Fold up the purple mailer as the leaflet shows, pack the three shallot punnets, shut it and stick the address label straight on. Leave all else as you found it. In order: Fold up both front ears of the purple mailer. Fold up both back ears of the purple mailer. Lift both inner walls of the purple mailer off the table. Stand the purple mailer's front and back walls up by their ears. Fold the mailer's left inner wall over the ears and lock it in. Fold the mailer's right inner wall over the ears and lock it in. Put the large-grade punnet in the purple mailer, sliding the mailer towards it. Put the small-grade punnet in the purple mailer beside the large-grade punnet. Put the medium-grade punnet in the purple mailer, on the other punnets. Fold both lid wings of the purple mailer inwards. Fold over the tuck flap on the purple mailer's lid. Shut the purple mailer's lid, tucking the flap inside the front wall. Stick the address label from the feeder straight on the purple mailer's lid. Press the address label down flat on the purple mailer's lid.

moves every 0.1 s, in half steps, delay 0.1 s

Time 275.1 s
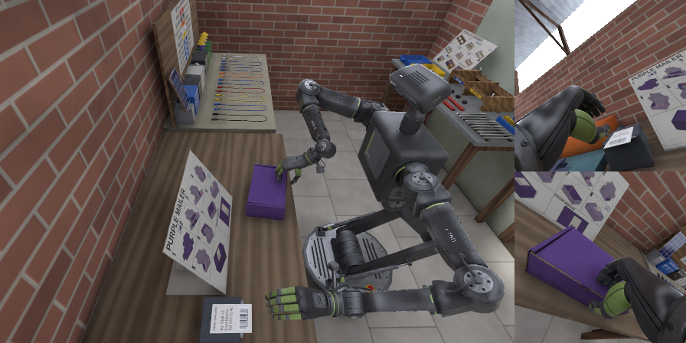C543 R538709460486599502402485511037t515520624i521572625m504572625r488571622l473570609e559641528 L519692324409542498541590518024t515473624i521433626m504434626r488433622l473431609e638660324

R485450503498500494500m500502501r500504500l500505500
R486444504498500494500i500501500m500503500l500506500
R491464504500500496500r500503500l500505500
R497488502
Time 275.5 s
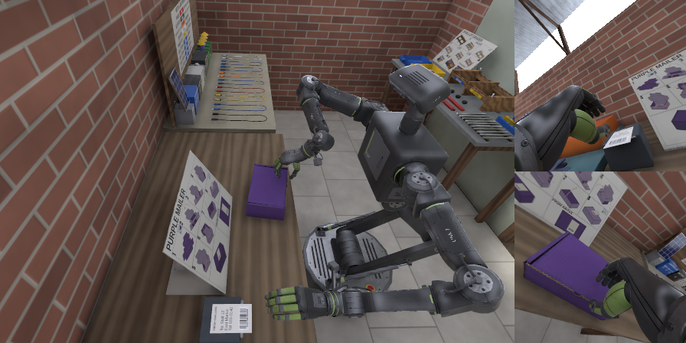C543 R536699460492600501401492511038t515520624i521573625m504573625r488575622l473575609e561637532 L519692324409542498541590518024t515473624i521433626m504434626r488433622l473431609e638660324

Ri500501500l500501500
hold
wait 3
R500504504
hold
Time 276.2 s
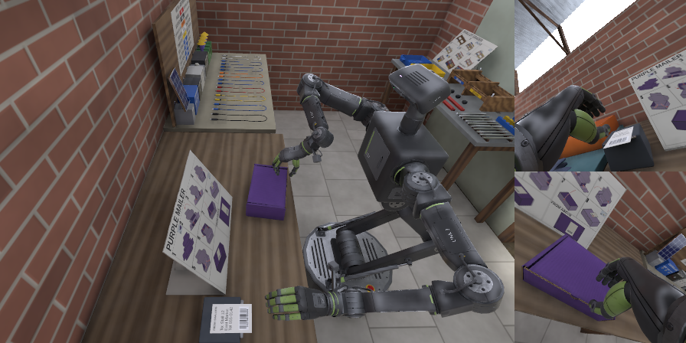C543 R536699460491600501401491511039t515520624i521574625m504574625r488575622l473576609e561637532 L519692324409542498541590518024t515473624i521433626m504434626r488433622l473431609e638660324

R499502503
hold
hold
R501502502 B499503500
B497513500
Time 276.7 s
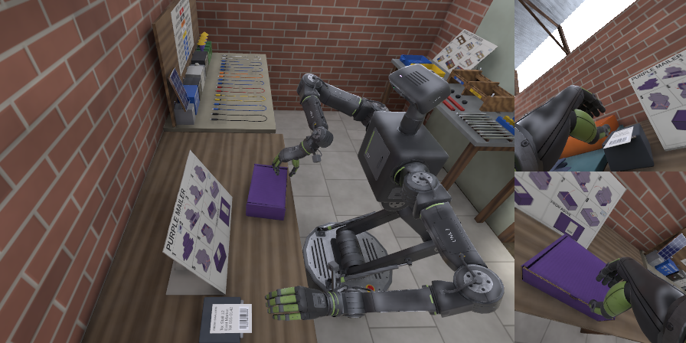C543 R535699460492600501401492511039t515520624i521574625m504574625r488575622l473576609e561637532 L519692324409542497541590518024t515473624i521433626m504434626r488433622l473431609e639660323

B494525500
B492532500
B492530500
B495520500
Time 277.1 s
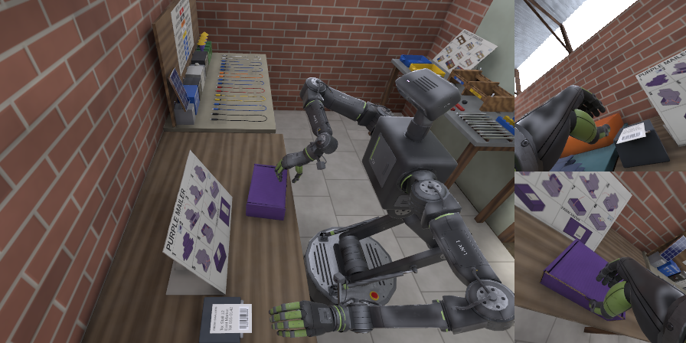C543 R539699447491600501401491511039t515520624i521574625m504574625r488575622l473576609e564637520 L523692311409542498541589518024t515473624i521433626m504434626r488433622l473431609e642660311

hold
hold
hold
L502502499
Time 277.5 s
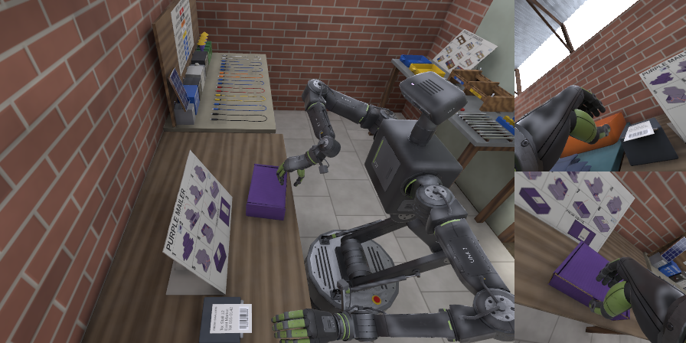C543 R539699447492600501401492511039t515520624i521574625m504574625r488575622l473576609e565637518 L523691310409542498541590518024t515473624i521433626m504434626r488433622l473431609e642660310

hold
hold
hold
L489518512
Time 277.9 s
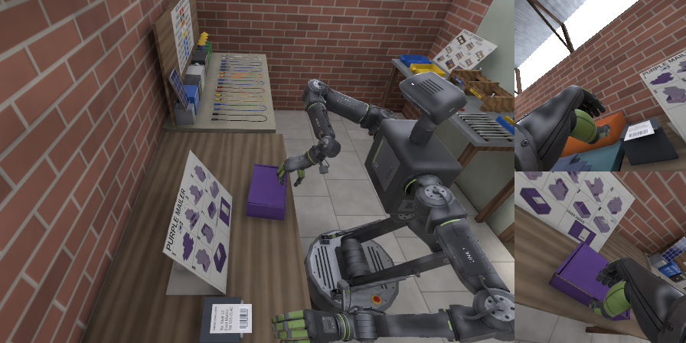C543 R539699446491600501401491511039t515520624i521574625m504574625r488575622l473576609e565637518 L523692310409542497541590518024t515473624i521433626m504434626r488433622l473431609e642660310

L477538520500498500500
L470546524
L470544524500498500500
L472544523499498498500
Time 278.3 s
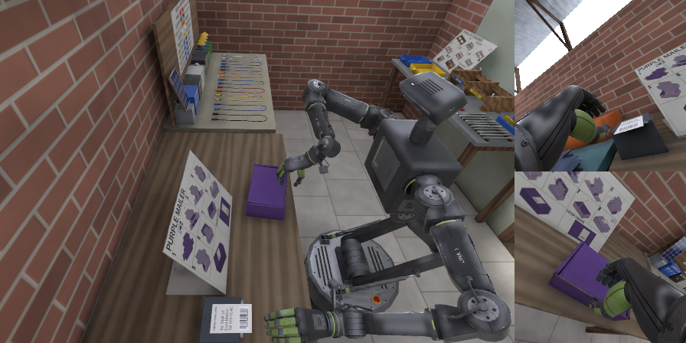C543 R539699446492600501401491511039t515520624i521574625m504574625r488575622l473576609e565637518 L516702315409542496541589519024t515473624i521433626m504434626r488433622l473431609e633664310

L475542523499498498500
L472536520
L472530516500498500500
L472522508
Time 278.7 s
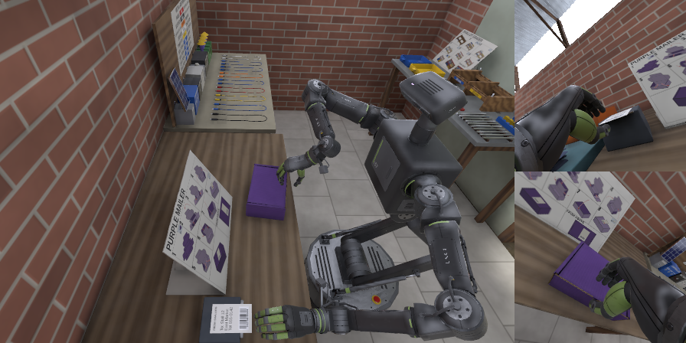C543 R539699446492600501401491511039t515520624i521574625m504574625r488575622l473576609e565637518 L511709318410542495541589519024t515473624i521433626m504434626r488433622l473431609e624668312

L472512504
L472506504
L473506503
L484504501
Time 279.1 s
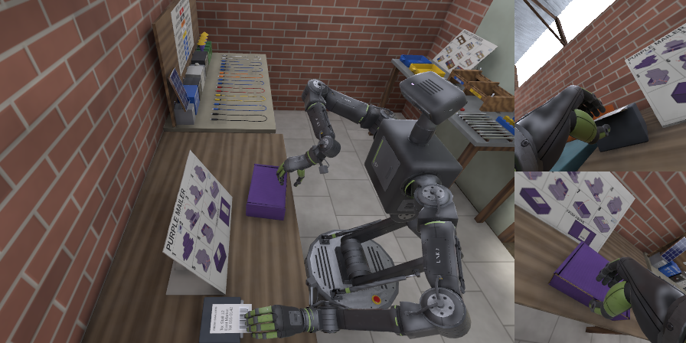C543 R539699446492600501401491511039t515520624i521574625m504574625r488575622l473576609e565637518 L503711318410542495541589519024t515473624i521433626m504434626r488433622l473431609e618671314

hold
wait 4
L503498501
hold
hold
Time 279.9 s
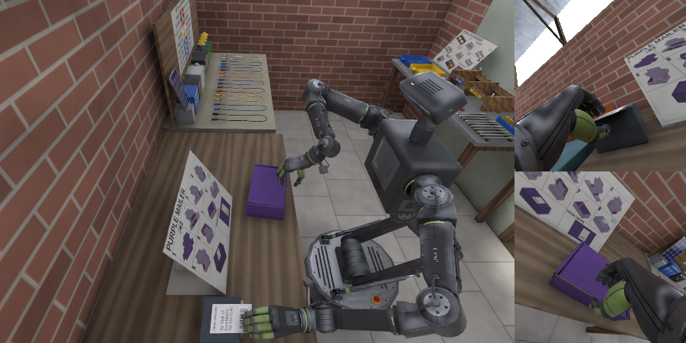C543 R539699446492600501401491511039t515520624i521574625m504574625r488575622l473576609e565637518 L504711318410542495541589519024t515473624i521433626m504434626r488433622l473431609e617671314

hold
Lt500495500i500506500m500505500r500506500l500505500
hold
Lt500495500i500507500m500506500r500506500l500505500
Lt500495500i500507500m500506500r500506500l500505500
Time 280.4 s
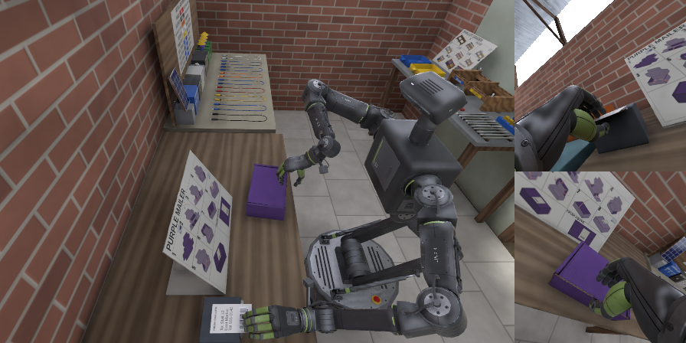C543 R539699446492600501401491511039t515520624i521574625m504574625r488575622l473576609e565637518 L504710318410542495541589519013t515468624i521440626m504440626r488439622l473436609e617671314

Lt500496500i500507500m500506500r500506500l500505500
Lt500495500i500507499m500501499r500501499l500505500
Lt500495500i500506499r500499499l500505500
Lt500495500i500502499l500505500
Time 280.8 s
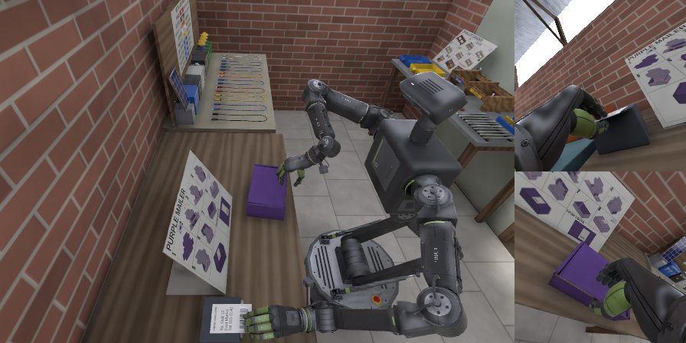C543 R539699446492600501401491511039t515520624i521574625m504574625r488575622l473576609e565637518 L504710318409542495541589519003t515462625i522446626m504441625r488440622l473443609e618671314

L501504502t500495500l500505500
Lt500497499i499504499m500501500r500501500l500504500
Lt501490496i499509497m500503499
Lt502483492i499514495m501506498r500503499
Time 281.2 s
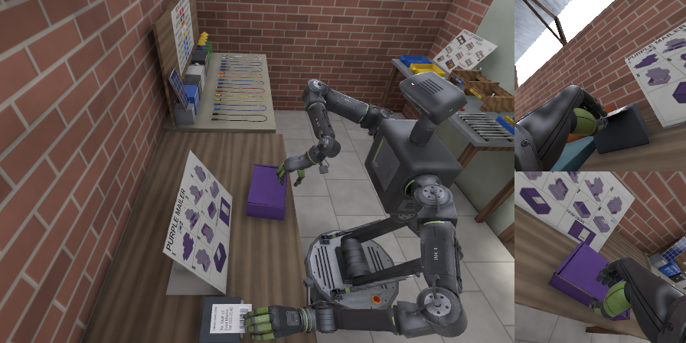C543 R539699446492600501401491511039t515520624i521574625m504574625r488575622l473576609e565637518 L504710318409542495540589519000t516459624i521446626m504441625r488440622l473448609e617671314

Lt502480491i499515494r500503499
R495502508500492500500t500505500i500496500m500495500r500495500l500495500 L501496502m500506497r500503499l500501500
R485502521503476501500 L501482502t501483492
R480502532503466501500t500505500i500496500m500495500r500495500l500495500 L502470503t501483493r500503499
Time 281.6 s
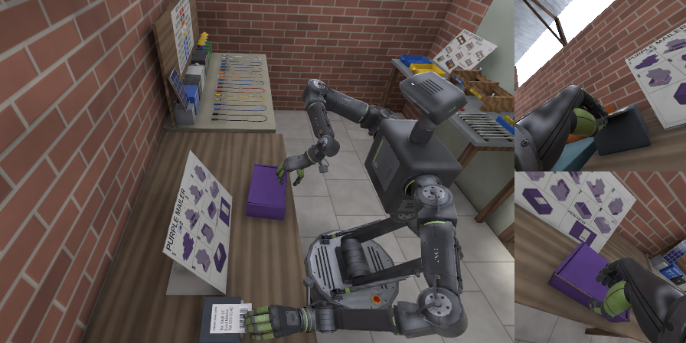C543 R538699448492600501400492502032t515523624i521571625m504570625r488571622l473572609e566637522 L503708318410542495541589519000t516457623i522447626m504443624r488441622l473448609e618670314

R479500535503464501500t500504500i500496500m500495500r500495500l500495500 L504462502
R479500535503462501500t500504500i500496500m500495500r500495500l500495500 L507458503498500501500t502485494m501504499
R478502533503462501500t500504500i500496500m500495500r500495500l500495500 L506454501t501492497i498510496m501503499
R478502533502464499500t500504500i500496500m500495500r500495500l500495500e530508557 L506450501
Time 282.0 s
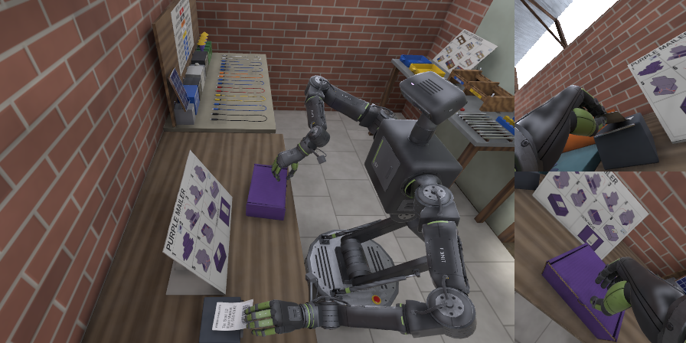C543 R532699456492600501405493470021t515528624i521566625m504563625r488564622l473566609e571640537 L504698318409542495541589519000t515456623i522448626m504443625r488444621l473449609e622667312

R479502535502464499500t500504500i500496500m500495500r500495500l500495500e531504552 L511450502
R477500534503464501500t500504500i500496500m500495500r500495500l500495500e528506544 L515446505
R477502534503464501500t500504500i500496500m500495500r500494500l500495500e527506538 L517446508
R477502534503464501500t500504500i500496500m500495500r500494500l500495500 L520454523
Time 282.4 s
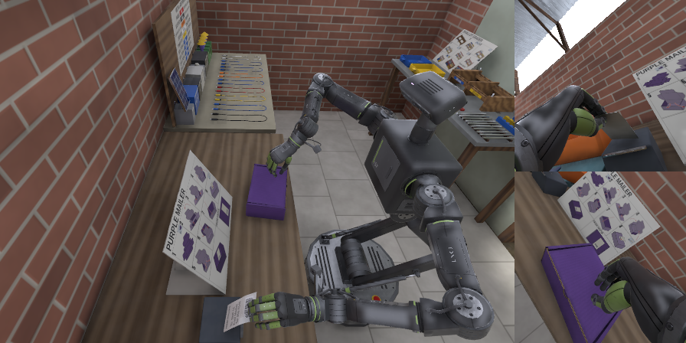C543 R527699463493600501416495445010t515533624i521561625m504557625r488558622l473559609e578641546 L507686319410542495541589519000t515456623i522448626m504443625r488444621l473449609e629663311

R478500533501464502500t500504500i500496500m500495500r500494500l500495500 L520468549500502500500
R478502533503462501500t500504500i500496500m500495500r500494500l500495500 L516482573500504500500
R477502534503462501500t500504500i500496500m500496500l500496500 L513494591
R477502534503464501500t500505500i500496500 L514500603500504500500e475500502
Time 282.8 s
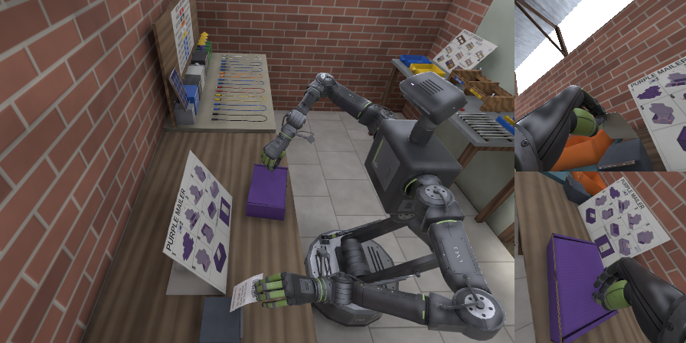C543 R523699469493600500433495426002t516537624i521556625m504552625r488551622l473554609e581644552 L510683334410542496541589518000t515456623i522448626m504443625r488444621l473449609e630663311

R477504534503464501500t499505500i500495500 L515500605500504500500e466500505
R478504533503462501500t499505500i500495500 L514498603498504501500t502490496i498511495m500504498e458502508
R478504533504462500500t500504498i500498499m500498499 L514502603500504500500t502492497i498510496
R478502533506462501500t501508497i499496498m501497499 L513500601500504500500t502491497i498511496
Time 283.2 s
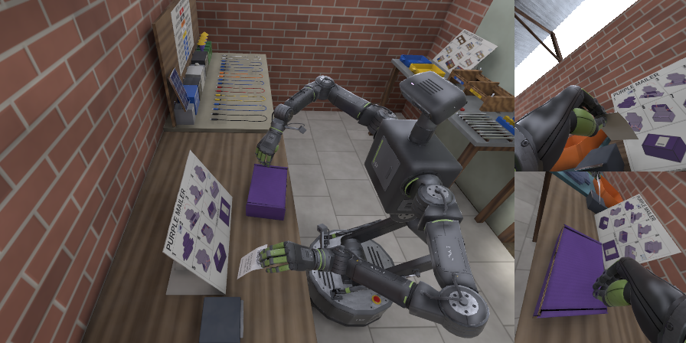C543 R517700478494600501459498409000t515542624i521552625m504550625r488551622l473553609e581649553 L513683360409542499542589517000t515456623i521448626m504443624r488444621l473449609e621664312

R478502533504462502500m501498499 L514502603500504500500t502492497i499510496
R483502525503472501500t501504499i500498499m500499500 L514502603500504500500
R493502512500486500500 L513500601500504500500t503491497m500503499e428514532
R501502502500496500500 L514500600500504500500e423512540
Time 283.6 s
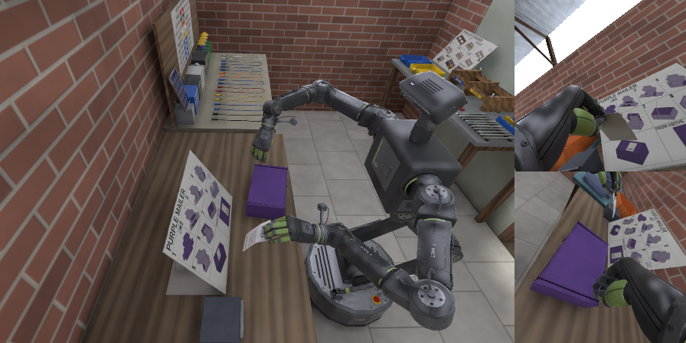C543 R514700482493600500476498403000t515543624i522553625m504550625r488551622l473553609e579652551 L516683383410543502542589516000t515457623i521448626m504443624r488444621l473449609e606667318

L515500602500504500500e421518548
L513502601500504500500e421522558
L513500601501504502500e422522567
L513500601500504500500e426522574
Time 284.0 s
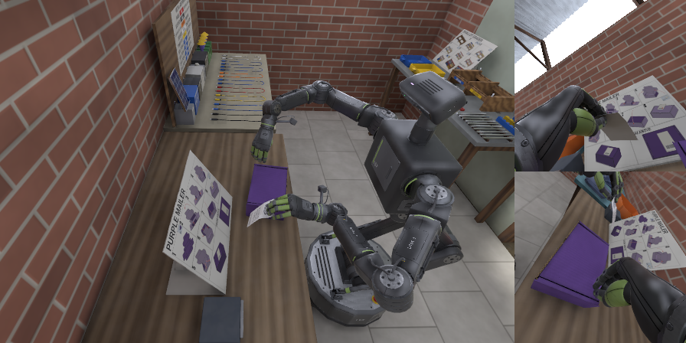C543 R514700482493600500475499403000t515543624i522553625m504550625r488551622l473553609e579652551 L518683403409542504542589515000t515457623i521448626m504443625r488444621l473449609e589672331

L514502603498504501500e429522581
L514502600498504501500e436520586
L515500602500504500500e442520592
L514500600500504500500e451518593
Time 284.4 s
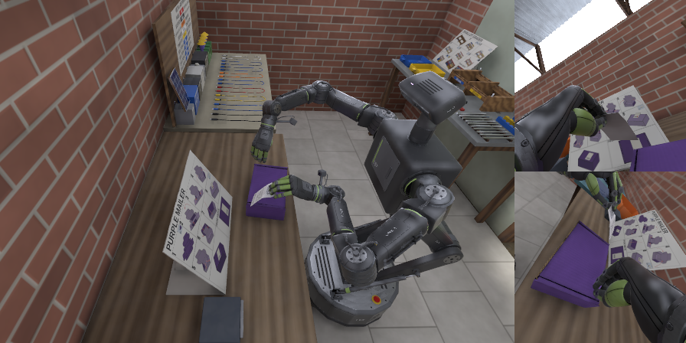C543 R514700482493600500475499403000t515543624i522553625m504550625r488551622l473553609e579652551 L521683429410542507543589513000t515457623i521448626m504443625r488444621l473449609e574677350

L512504597500504500500e461518594
L511508588e470516586
L512514578501502502500e479516578
L511518569e489526569
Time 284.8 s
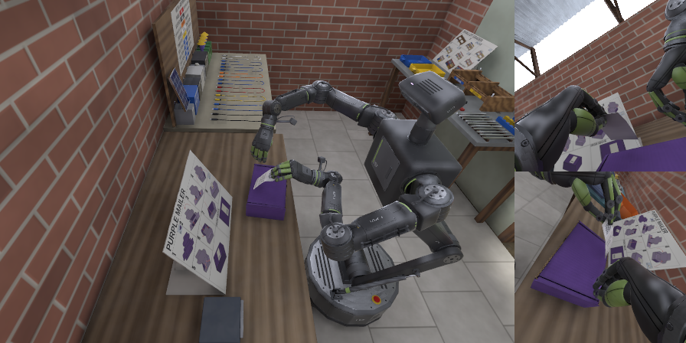C543 R514700482493600500475499403000t515543624i522553625m504550625r488551622l473553609e579652551 L523684446410542508543589513000t515457623i521448626m504443625r488444621l473449609e567681370

L509520563500502500500e505550559
L508518545e510548541
L505508518i499511496m501504498e506522520
Lt503492497i499510496
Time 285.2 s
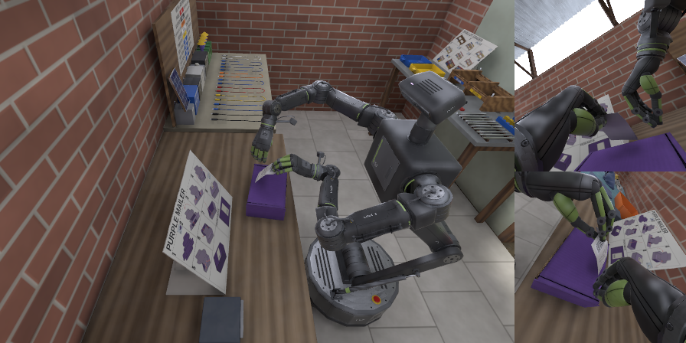C543 R514700482493600500475499403000t515543624i522553625m504550625r488551622l473553609e579652551 L524687456410542508543589512000t515457623i521448626m504443624r488444621l473449609e568689379

hold
Lm500504498
L502502499
hold
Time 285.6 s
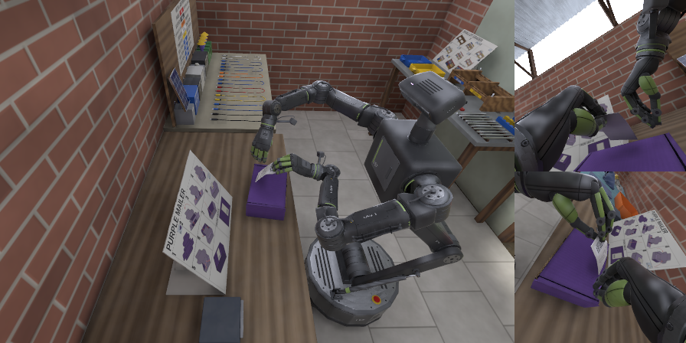C543 R514700482493600500475499403000t515543624i522553625m504550625r488551622l473553609e579652551 L524687456410542509543589512000t515457623i521448626m504443624r488444621l473449609e568689379

R502500496 L501504497
hold
L502502496
hold
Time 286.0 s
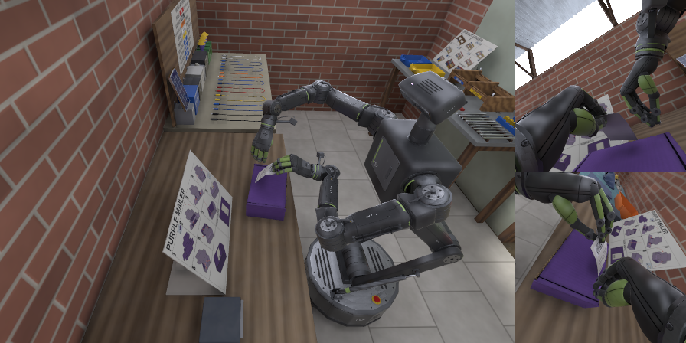C543 R514700481493600500475499403000t515543624i522553625m504550625r488551622l473553609e579652551 L524688456410542509543589512000t515457623i521448626m504443624r488444621l473449609e568689379

hold
R501498497 L500504500510496501500e510524508
R500496496500502500500 L497506499521492499500e519546514
R498496494 L499508498522492498500e524550518
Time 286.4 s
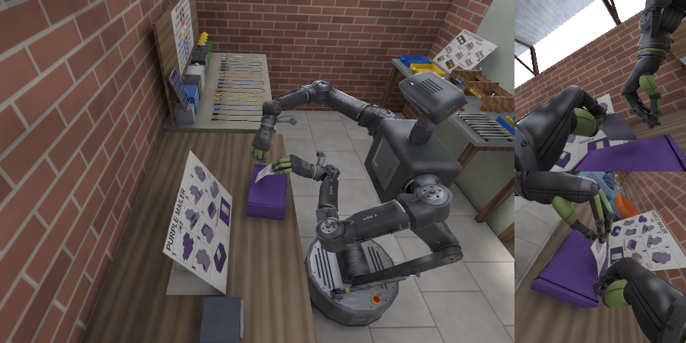C543 R514699481493600500475499403000t515543624i522553625m504550625r488551622l473553609e579652551 L524689456410542509543588520000t515457623i521448626m504443624r488444621l473449609e570694380

R501496494 L499508498521492499500e524546518
L499506498513494499500e515528512
R501500497
hold
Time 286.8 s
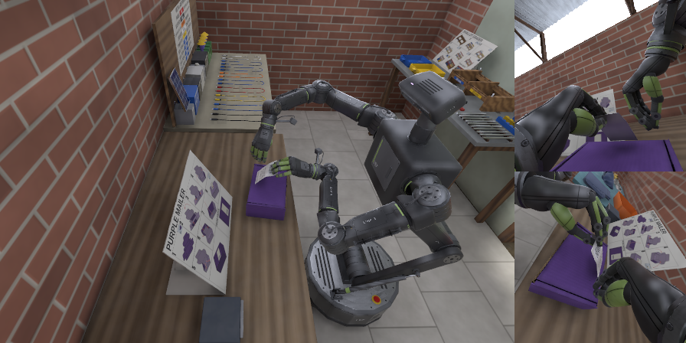C543 R514698480493600500474499403000t515543624i522553625m504550625r488551622l473553609e579651550 L524690456410543510543585530000t515457623i521448626m504443624r488444621l473449609e574700382

hold
R502502496 L503506501
R502502492 L503512501
R500502486 L504514502500498500500
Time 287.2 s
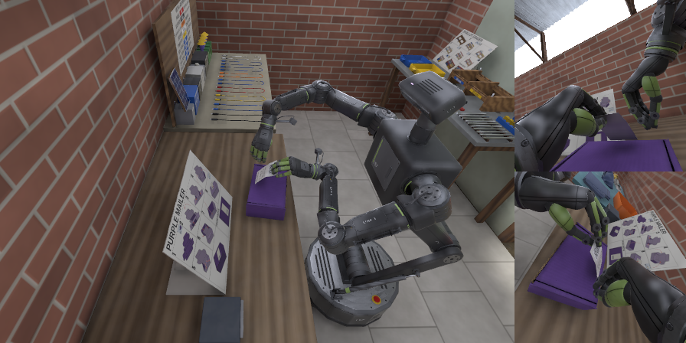C543 R514699479493600500475499403000t515543624i522553625m504550625r488551622l473553609e578651550 L524691456410543510543585530000t515457623i521448626m504443624r488444621l473449609e574701383

R500502481 L506514501e512518507
R498502475 L512516500e518526503
R498504471 L515518497e516524499
R499506465 L515518497499500498500e511516498
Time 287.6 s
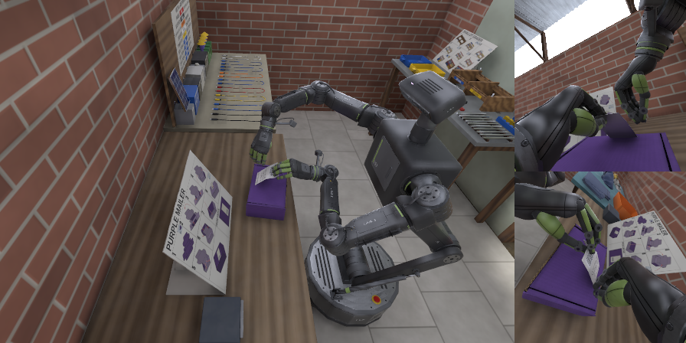C543 R513699474493600500475499403000t515543624i522553625m504550625r488551622l473553609e576651547 L526695456410543509544585530000t515457623i521448626m504443624r488444621l473449609e577705383

R499506465 L515520497e509514499
R498506463 L514518496501500497500e513516499
R497510462 L514520496e516520499
R497512459 L513520499500500496500e517520501
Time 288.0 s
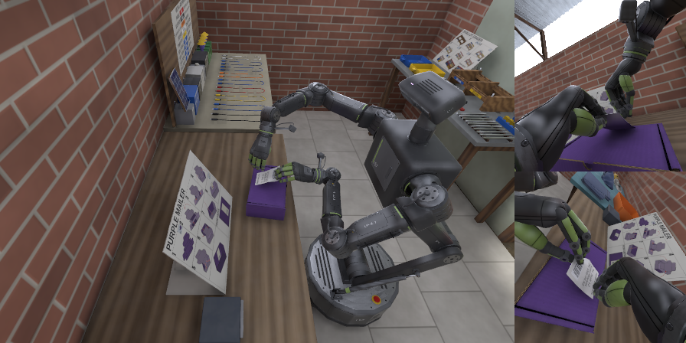C543 R512700467493600501474499403000t515543624i522553625m504550625r488551622l473553609e572651542 L529698456411545509545584530000t515457623i521448626m504443624r488444621l473449609e580709383

R498512463 L512520500500500496500e517520501
R499506477 L507512500501500497500e510512501
Le504504500
hold
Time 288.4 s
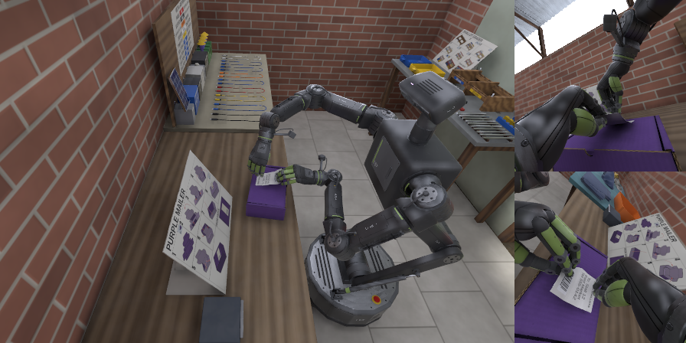C543 R511702461493600501474499403000t515543624i522553625m504550625r488551622l473553609e570651538 L530701456412547509547583530000t515457623i521448626m504443624r488444621l473449609e582712383

hold
R503510501
R504518500
R504520500
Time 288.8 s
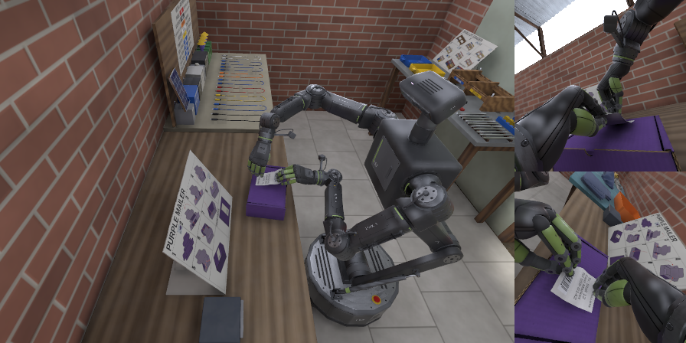C543 R512704462493600501474499403000t515543624i522553625m504550625r488551622l473553609e570652539 L530701456412547509547583530000t515457623i521448626m504443624r488444621l473449609e582712383

R503518501
R503516501
R502516499
R502516499
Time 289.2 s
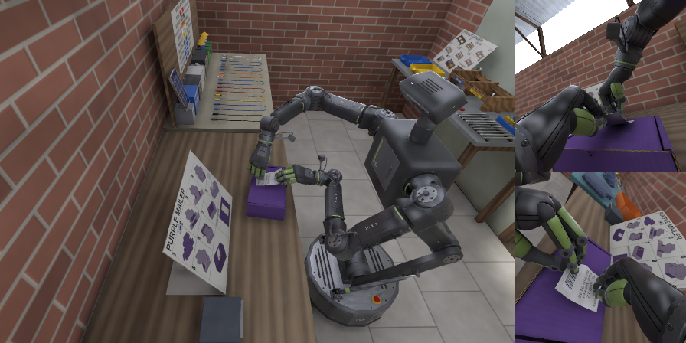C543 R512707462493600501474499403000t515543624i522553625m504550625r488551622l473553609e570654539 L530701456412547509547583530000t515457623i521448626m504443624r488444621l473449609e582712383

R502514499e499498498
R502512499t500505498i499497499
Rt501509497i499494499m501498499
Rt501510496i499494498
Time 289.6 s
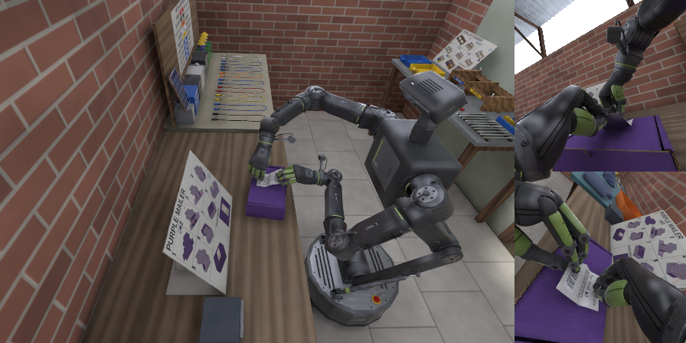C543 R512708461493600500474498403000t515543624i521552625m504550625r488551622l473553609e570653539 L530701456412547509547583530000t515457623i521448626m504443624r488444621l473449609e582712383

hold
R503508501 L502502499499500498500
R506496501 L502504499498500489500
R512484500 L499508498499500479500
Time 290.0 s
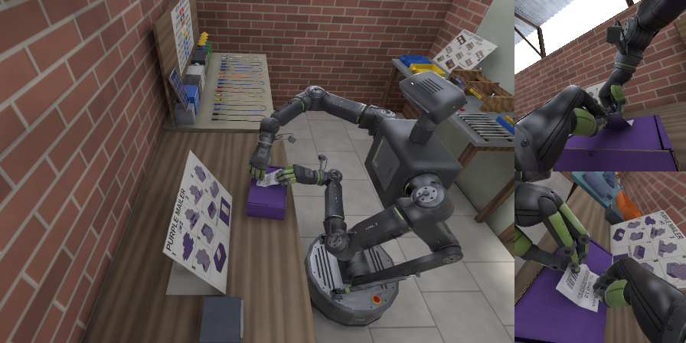C543 R512708462493600500475499403000t515544623i521552625m505550625r488551622l473553609e570653539 L530702456414550508550581529000t515457623i521448626m504443624r488444621l473449609e582712384

R528484496m500497498 L497510499498500475500i499511495
R542498495500498500500 L497508499497500476500
R528516496 L500508500498500478500
R511524498m500498499 L500508500499500479500
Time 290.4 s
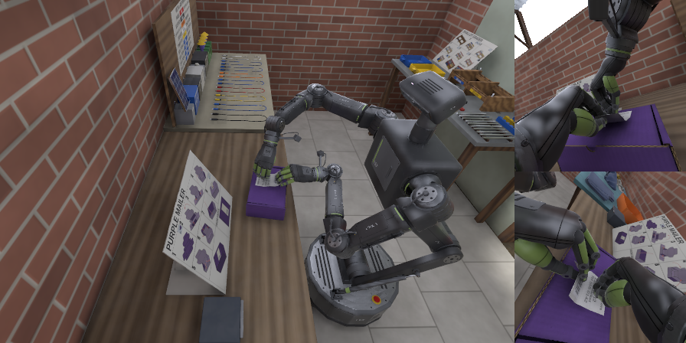C543 R518707461493600500475499403000t515544623i521552625m504550625r488551622l473553609e572652542 L530704456424565507564571528000t515457623i521449625m504443624r488444621l473449609e583712386

R502520499 L499508498499500487500
Lt503489496i499511495
Rt501502500i500499500m500499500 Lt503487495i499512495m500504498
Lt503485494i499514494m500505498r500501500
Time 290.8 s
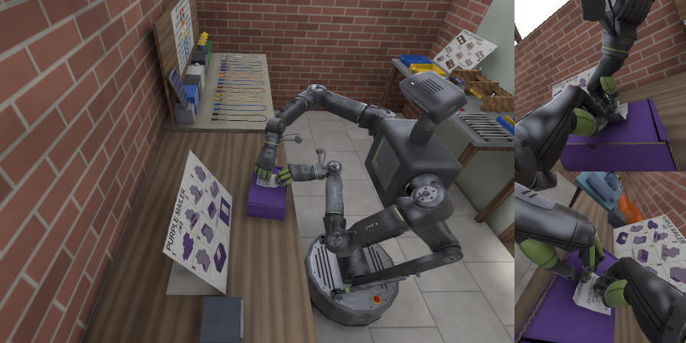C543 R518708461493600500475498403000t514543624i521551625m504550625r488551622l473553609e572653542 L530705456429570507569567528000t515458623i520449625m504443624r487443621l473449609e583712386

Rt501502499
Rt501505498
Rt501510497i499496499m500498499 Lt503489496i500510496m500503499
Rt502511496i499495498 Lt501496499i500504499m500501500
